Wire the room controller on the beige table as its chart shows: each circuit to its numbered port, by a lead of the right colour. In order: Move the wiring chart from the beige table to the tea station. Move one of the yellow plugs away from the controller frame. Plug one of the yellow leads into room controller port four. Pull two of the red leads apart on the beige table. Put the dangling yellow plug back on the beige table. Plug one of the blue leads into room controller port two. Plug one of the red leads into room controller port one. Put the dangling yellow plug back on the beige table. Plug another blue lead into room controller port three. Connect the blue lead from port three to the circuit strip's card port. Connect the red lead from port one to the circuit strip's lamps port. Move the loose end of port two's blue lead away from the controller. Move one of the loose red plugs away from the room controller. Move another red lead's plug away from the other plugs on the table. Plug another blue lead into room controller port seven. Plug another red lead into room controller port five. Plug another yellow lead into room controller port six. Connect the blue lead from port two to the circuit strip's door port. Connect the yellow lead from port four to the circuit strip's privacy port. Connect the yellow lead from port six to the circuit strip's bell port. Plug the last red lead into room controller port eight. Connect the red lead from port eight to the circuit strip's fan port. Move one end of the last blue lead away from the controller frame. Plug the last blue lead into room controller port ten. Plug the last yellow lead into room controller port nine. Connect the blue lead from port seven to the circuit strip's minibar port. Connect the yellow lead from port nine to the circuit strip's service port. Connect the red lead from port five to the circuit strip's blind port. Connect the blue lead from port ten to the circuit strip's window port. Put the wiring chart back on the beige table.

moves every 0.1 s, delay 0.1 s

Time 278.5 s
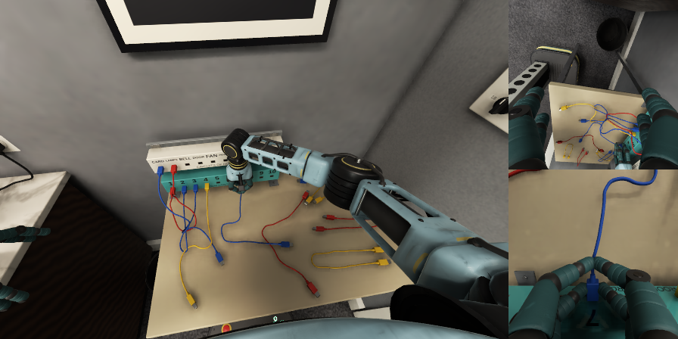C551 R487649349500600502401500484000t519495630i519505631m481512631r481486631e550582306 L381608273525596509468500595112t518566631i519434631m481434631r481566631e380556193

R501500500
R501501499
hold
hold
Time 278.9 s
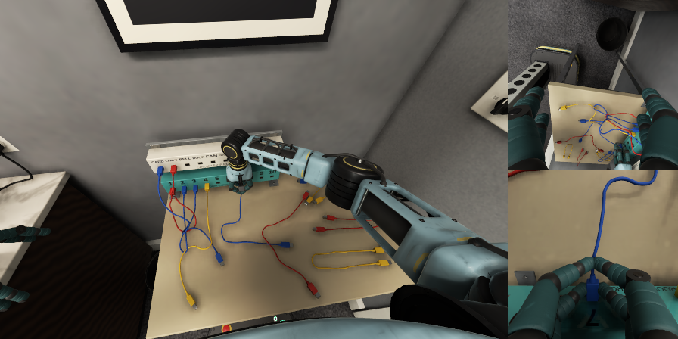C551 R487649348500600503401500484000t519495630i519505631m481512631r481486631e551582305 L381608272525596509468500595112t518566631i519434631m481434631r481566631e380555192

R501500500
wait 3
R501500499
hold
Ri500463470
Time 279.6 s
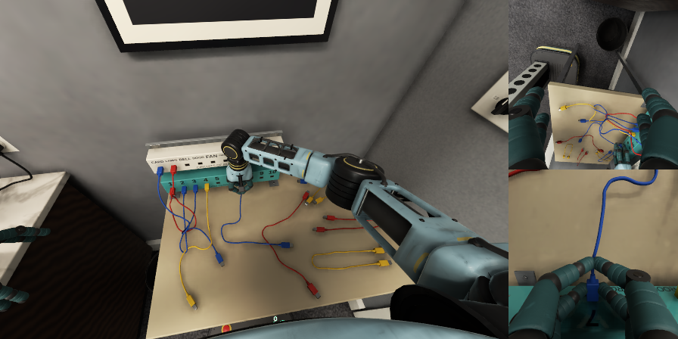C551 R487649348500600503401500484000t519495630i519505631m481512631r481486631e551582305 L381608272525596509468500595112t518566631i519434631m481434631r481566631e380555192

R501500500t500519488i500470478m500466478r500534479
Rt500502496i500491492m500486492r500515492
Rt500486500i500512499m500506499r500496499
Rt500483501i500517501m500510500r500492500
Rt500485502m500511500r500492500
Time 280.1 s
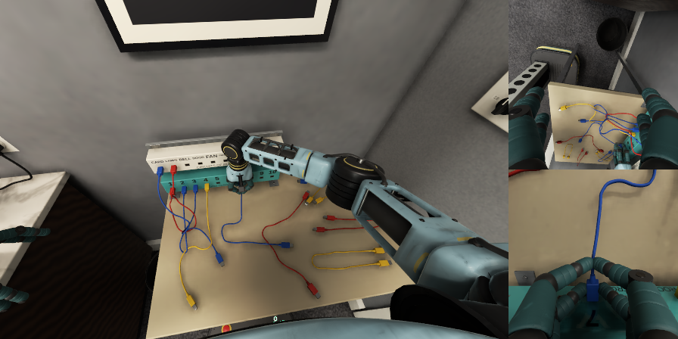C551 R487649348500600503401500484005t519488630i519509629m481514631r481484631e551582305 L381608272525596509468500595112t518566631i519434631m481434631r481566631e380555192

Rt500493501i500509501m500507500
Rt500499500m500502500r500498500
hold
R501498499
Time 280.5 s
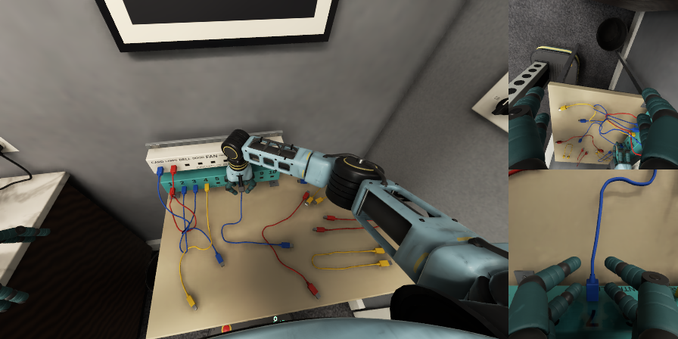C551 R487649348500600503401500484027t519478631i519522631m481522631r481478631e551582305 L381608272525596509468500595112t518566631i519434631m481434631r481566631e380555192

R501498499
R502494495
R503491490
R506484479
R509480467500501500500
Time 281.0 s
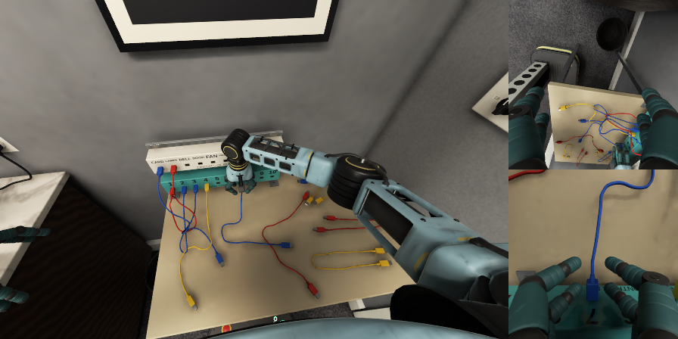C551 R488647346500600503401500484027t519479631i519522631m481522631r481478631e555582305 L381608272525596509468500595112t518566631i519434631m481434631r481566631e380555191

R521482461499505500500
R534489461499510500500
R548498468498515500500
R556504477498519500500
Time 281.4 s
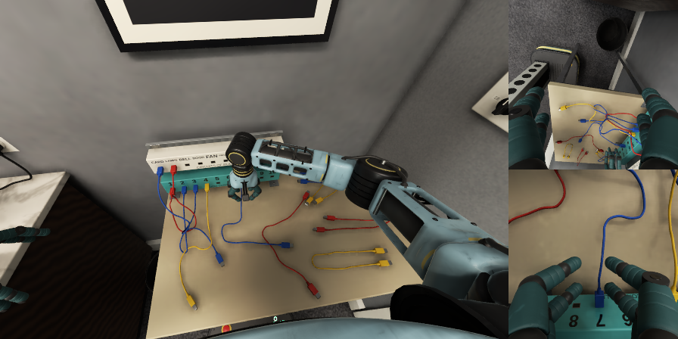C551 R495641334499600504400500491027t519479631i519522631m481522631r481478631e570584303 L381608272525596509468500595112t518566631i519434631m481434631r481566631e380555192

R562508488497521499500
R564509499497523499500
R566510506497524500500e546493481
R566509511498524500500
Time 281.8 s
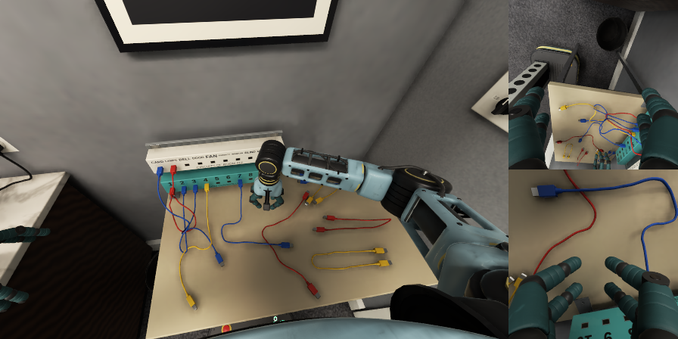C551 R515644330500600502401500517027t519479631i519522631m481522631r481478631e587584296 L381608272525596509468500595112t518566631i519434631m481434631r481566631e380555192

R563509518499523500500
R559509525499522500500
R552512528499520500500
R545515526499518500500
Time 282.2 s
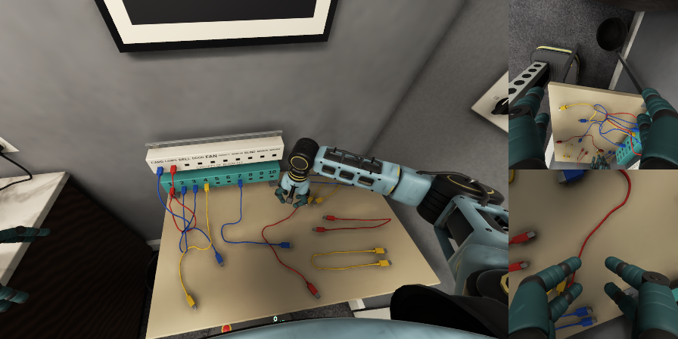C551 R536647337499600500410500543027t519479631i519522631m481522631r481478631e598581291 L381608272525596509468500595112t518566631i519434631m481434631r481566631e379555192

R532519519500512500500
R518520510500507500500
R507515503
hold
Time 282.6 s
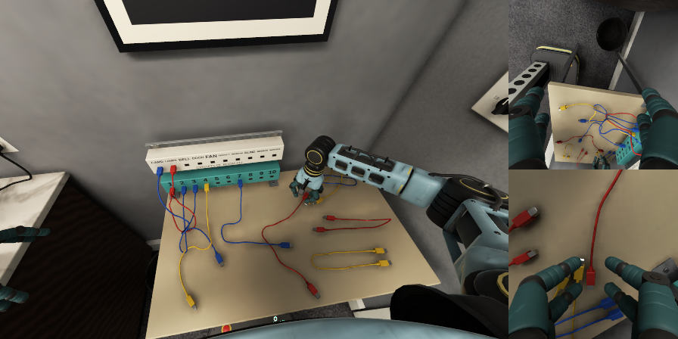C551 R547654343499600499417500555027t519479631i519522631m481522631r481478631e598582289 L381608272525596509468500595112t518566631i519434631m481434631r481566631e379555192

hold
hold
R501500499
R501500500
R504502507496500504500
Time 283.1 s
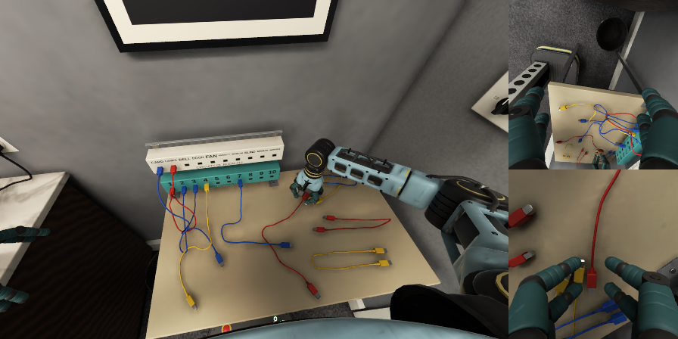C551 R547655343499600499417500555027t519479631i519522631m481522631r481478631e598582289 L381608272525596509468500595112t518566631i519434631m481434631r481566631e380555192

R507505516492500509500
R509507525488500514500
R511509529487500516500
R510510527488500515500
